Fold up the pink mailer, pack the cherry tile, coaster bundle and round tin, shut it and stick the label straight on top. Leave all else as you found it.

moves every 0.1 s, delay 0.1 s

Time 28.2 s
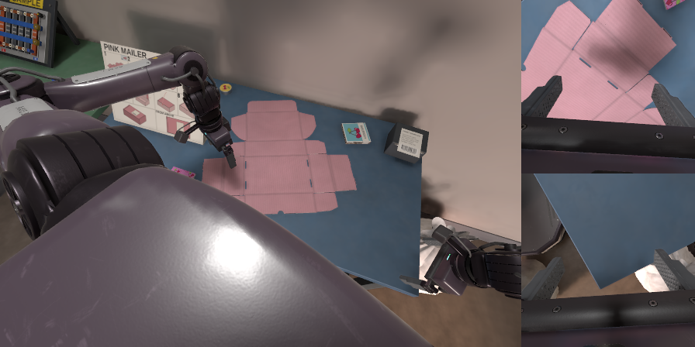C560 R598654276488596525567489574110e614572186 L474652351512599494445511583110e404569319 E542560

L535513478500513494500e513521504
L539511476500514494500e515521505
L542509475500515493500e518520507
L544507474501516493500e520519509
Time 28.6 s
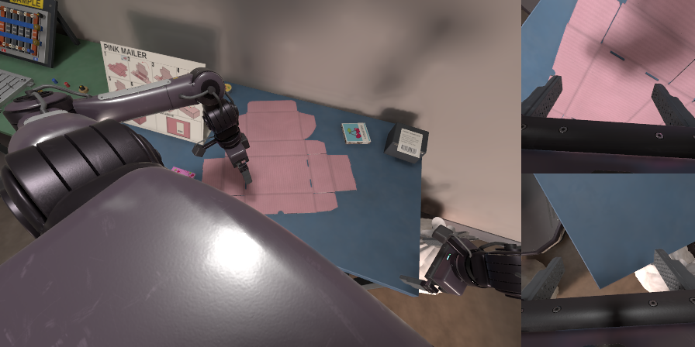C560 R598654276488596525567489574110e614572186 L489657342518598491463515591110e411578321 E542560

L544504473502517493500e522518510
L544501472503518493500e524516510
L543500471503519493500e526514511
L541498472504519494500e528511513
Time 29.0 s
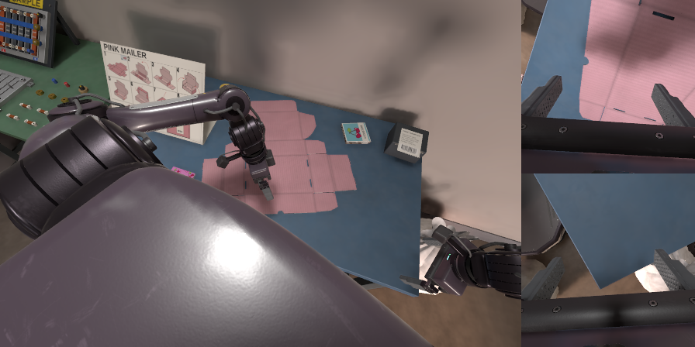C560 R598654276488596525567489574110e614572186 L509659331526596488490514599110e421585326 E542560

L538496473505519495500e528508514
L535495474506519495500e528505514
L530495475506519495500e527502514
L526494477506519496500e527499514
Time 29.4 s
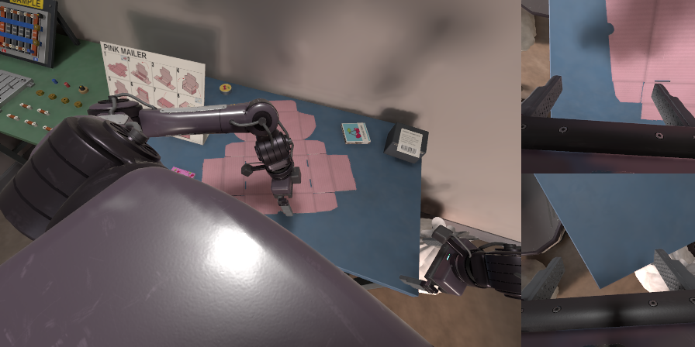C560 R598654276488596525567489574110e613572186 L527657318530595488525505597110e433587332 E542560

L522495480507517497500e526497513
L518496482507516498500e524496512
R499500499 L514496484507515498500e522495510
L511496488507513498500e520494509
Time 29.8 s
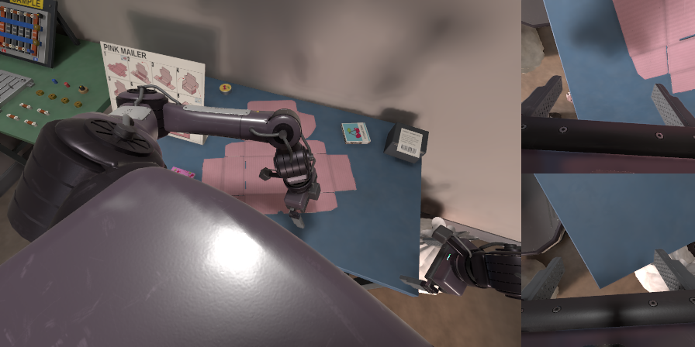C560 R598654276488596525567489574110e613572186 L535655311530595490546495589110e443585337 E542560

L509497490506512499500e518493509
L506498492505511499500e516493507
L504498494505509499500e513494505
L503499495504506500500e511495505
